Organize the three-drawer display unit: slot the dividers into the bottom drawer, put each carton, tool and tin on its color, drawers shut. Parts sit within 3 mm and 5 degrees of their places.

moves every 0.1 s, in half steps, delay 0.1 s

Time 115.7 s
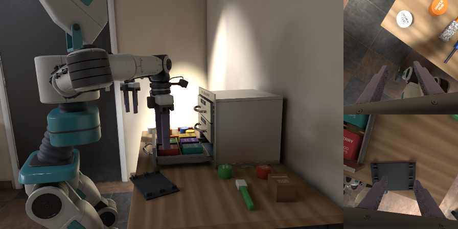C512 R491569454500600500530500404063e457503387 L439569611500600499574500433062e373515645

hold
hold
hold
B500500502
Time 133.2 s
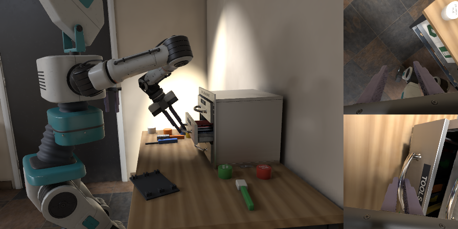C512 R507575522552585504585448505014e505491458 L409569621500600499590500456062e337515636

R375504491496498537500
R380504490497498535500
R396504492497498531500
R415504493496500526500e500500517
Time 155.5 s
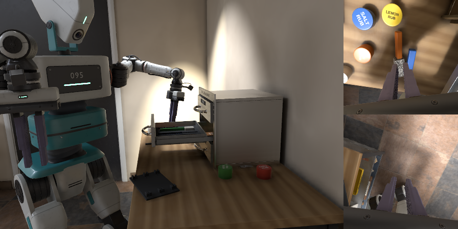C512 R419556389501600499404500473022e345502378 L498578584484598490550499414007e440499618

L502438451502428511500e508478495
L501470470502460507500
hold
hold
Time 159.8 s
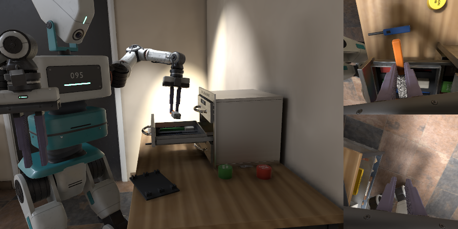C512 R419556389501600499404500473022e345502378 L501561555490598484596514525017e449486614

L507506409513418501500
L506510412510422497500
L504512416508426495500
L506512423507432494500e593528463
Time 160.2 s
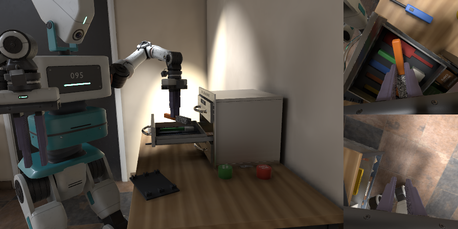C512 R419556389501600499404500473022e345502378 L502563535499600491565507575017e465482607

L504510444503450497500e573534470
L504506463501468496500
L502502473501476496500
L501504475500478496500
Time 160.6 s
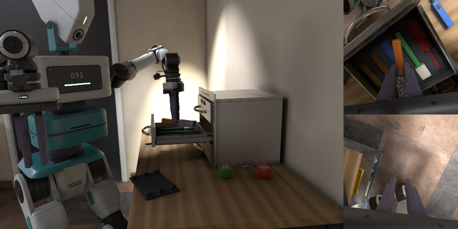C512 R419556389501600499404500473022e345502378 L503565524504600495537503593017e482488600

L501506475501478496500
L502504477501478496500
L502504477501478496500e529508475
L503506471500474496500e518452464
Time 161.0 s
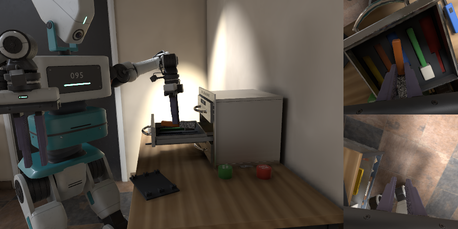C512 R419556389501600499404500473022e345502378 L503566519507600497521501598017e490496596

L501510460500468494500e520418443
L500514455501464492500e521414429
L500520466498474493500e516446442
L499522480497486497500
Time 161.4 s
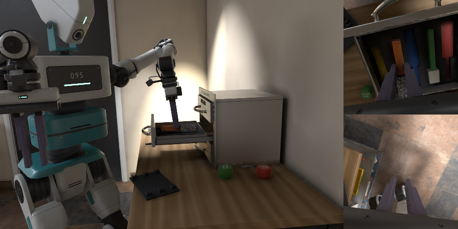C512 R419556389501600499404500473022e345502378 L503569511513599501497499600017e494481584

L499516491
L501506498500498500500
L500500500500498500500
L500498500
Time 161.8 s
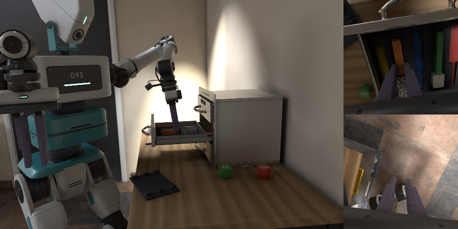C512 R419556389501600500404500473022e345502378 L503571509513599501493500600017e496478579

hold
L499504502
L499508502
L499510502
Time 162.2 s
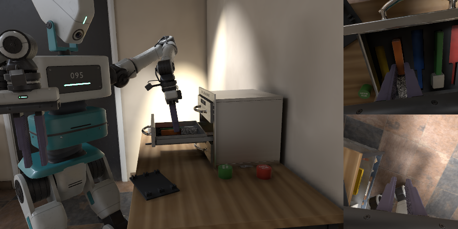C512 R419556389501600500404500473022e345502378 L503572509513599501493500600017e496478579

L500510500
L500512500
L500512500
L499510502500500500510
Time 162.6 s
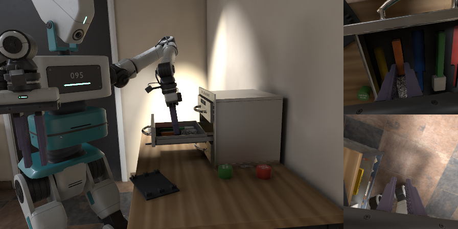C512 R419556389501600500404500473022e345502378 L503574510513599501493500600017e497479579

L500506500500500500508
hold
hold
hold
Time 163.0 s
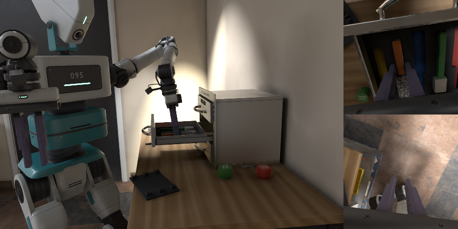C512 R419556389501600500404500473022e345502378 L503575510513599501493500600027e497479578

hold
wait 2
L499480502
L497462507500498500514
L503462527497490501500
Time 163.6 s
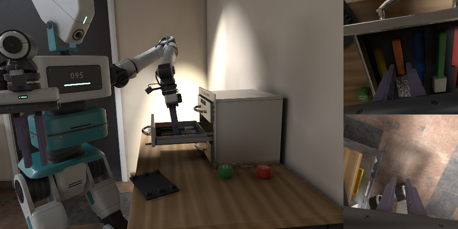C512 R419556389501600500404500473022e345502378 L503574510513599501493500600025e497479579

L512472547497484503500e481588576
L513482550496484505500e483608573
L510490540497488503500e472540545
L508492535499488502500e461472528
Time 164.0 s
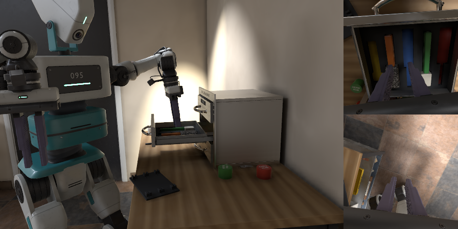C512 R419556389501600500404500473022e345502378 L505567517511599499483503599039e492494593

L507492537500488500500e455452523
L508492535497488501500e452450520
L508492535497488501500e451452516
L509490533497488501500e456466515
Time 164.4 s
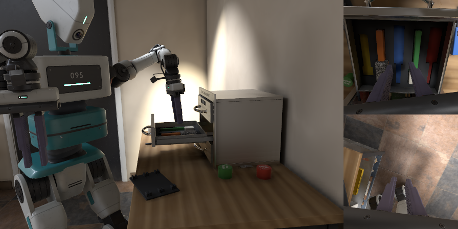C512 R419556389501600500404501473022e345502378 L506566525510599498475505597039e483486599

L510490536497488501500
L518486565495478502500
L528480601490464503500e393472538
L535478621487458501500e388486536
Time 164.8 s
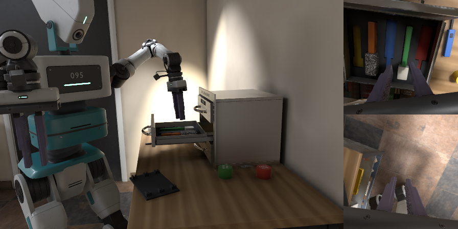C512 R419556389501600500404500473022e345502378 L509563535509599496463507593039e471478603

L540484625487456501500e407494524
L550490622491456501500e439498513
L556496616493456502500e472504506
L564506606496458500500e501506503
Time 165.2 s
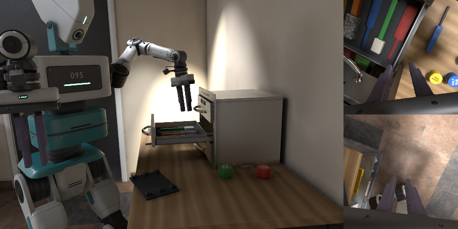C512 R419556389501600500404501473022e345502378 L518559561511599489435516575039e450477609

L569516595497460501500e523508500
L578528586500460500500e546512496
L590538579505458498500e564512490
L598550574508458497500e577516483
